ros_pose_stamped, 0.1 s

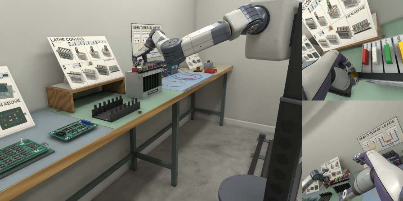R 470 -204 1233, 2 97 -23, 95 5 32, 96, tips 15 -12 123, 21 106 124, 4 106 125, -13 107 122, -28 104 102. L 601 421 1013, 0 0 -100, -65 -76 0, 6, tips 15 -31 124, 15 -61 125, 6 -44 73, -10 -40 65, -21 -39 59. Base. Camera -468 1159 1216, 76 -58 -29, -61 -79 -1
right_pose: {position: {x: 0.4696, y: -0.2043, z: 1.2326}, orientation: {x: -0.462, y: -0.632, z: -0.510, w: 0.356}}
right_gripper: {position: 0.0960}
right_thumb: {thumb_x: 0.0149, thumb_y: -0.0121, thumb_z: 0.1231}
right_index: {index_x: 0.0211, index_y: 0.1057, index_z: 0.1242}
right_middle: {middle_x: 0.0039, middle_y: 0.1063, middle_z: 0.1253}
right_ring: {ring_x: -0.0125, ring_y: 0.1067, ring_z: 0.1216}
right_little: {little_x: -0.0281, little_y: 0.1044, little_z: 0.1022}
left_pose: {position: {x: 0.6011, y: 0.4211, z: 1.0128}, orientation: {x: 0.939, y: -0.344, z: 0.002, w: 0.001}}
left_gripper: {position: 0.0060}
left_thumb: {thumb_x: 0.0153, thumb_y: -0.0314, thumb_z: 0.1241}
left_index: {index_x: 0.0155, index_y: -0.0608, index_z: 0.1252}
left_middle: {middle_x: 0.0063, middle_y: -0.0438, middle_z: 0.0732}
left_ring: {ring_x: -0.0097, ring_y: -0.0403, ring_z: 0.0651}
left_little: {little_x: -0.0210, little_y: -0.0392, little_z: 0.0588}
base: {forward: 0.0000, left: 0.0000, turn_left: 0.000}

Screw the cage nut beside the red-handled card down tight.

right_pose: {position: {x: 0.4694, y: -0.2043, z: 1.2328}, orientation: {x: -0.462, y: -0.632, z: -0.510, w: 0.356}}
right_thumb: {thumb_x: 0.0149, thumb_y: -0.0120, thumb_z: 0.1231}
left_pose: {position: {x: 0.6001, y: 0.4212, z: 1.0127}, orientation: {x: 0.919, y: -0.393, z: 0.002, w: 0.001}}
left_gripper: {position: 0.0000}
left_thumb: {thumb_x: 0.0193, thumb_y: -0.0672, thumb_z: 0.1071}
left_index: {index_x: 0.0224, index_y: -0.0273, index_z: 0.1074}
left_middle: {middle_x: 0.0063, middle_y: -0.0438, middle_z: 0.0702}
left_ring: {ring_x: -0.0097, ring_y: -0.0402, ring_z: 0.0626}
left_little: {little_x: -0.0200, little_y: -0.0391, little_z: 0.0558}
